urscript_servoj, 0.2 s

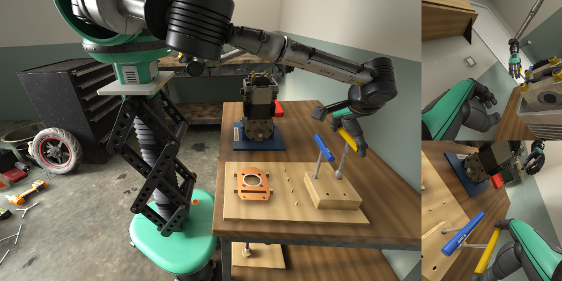R joints 78 36 -98 46 137 -53 -116, 631 -243 947, 42 1 -91, -9 100 -3, 96, tips 24 -10 121, 22 117 119, 4 119 125, -15 130 111, -33 115 94. L joints 18 24 0 93 85 -66 -60, 534 166 1041, 32 -49 -81, -42 69 -59, 16, tips 15 -31 124, 21 -62 125, 4 -62 125, -12 -63 122, -28 -65 109. Torso joints 377. Base. Camera 313 -736 1242, -11 85 -51, 99 9 -6
servoj([1.3536, 0.6331, -1.7047, 0.7969, 2.3864, -0.9288, -2.0241]) # right
rq_move(0) # right
set_thumb([0.024, -0.010, 0.121]) # right
set_index([0.022, 0.117, 0.119]) # right
set_middle([0.004, 0.119, 0.125]) # right
set_ring([-0.015, 0.130, 0.111]) # right
set_little([-0.033, 0.115, 0.094]) # right
servoj([0.3162, 0.4158, -0.0068, 1.6199, 1.4793, -1.1568, -1.0501]) # left
rq_move(213) # left
set_thumb([0.015, -0.031, 0.124]) # left
set_index([0.021, -0.062, 0.125]) # left
set_middle([0.004, -0.062, 0.125]) # left
set_ring([-0.012, -0.063, 0.122]) # left
set_little([-0.028, -0.065, 0.109]) # left
set_torso([0.377])
set_base([0.000, 0.000, 0.0000])

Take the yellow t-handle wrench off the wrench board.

servoj([1.4153, 0.6788, -1.7049, 0.8782, 2.3473, -0.9480, -1.9482]) # right
rq_move(1) # right
set_thumb([0.022, -0.001, 0.124]) # right
set_index([0.022, 0.118, 0.119]) # right
set_middle([0.005, 0.107, 0.129]) # right
set_little([-0.034, 0.116, 0.094]) # right
rq_move(212) # left
set_ring([-0.012, -0.062, 0.122]) # left
set_little([-0.028, -0.064, 0.109]) # left
set_base([0.000, 0.000, 0.0001])
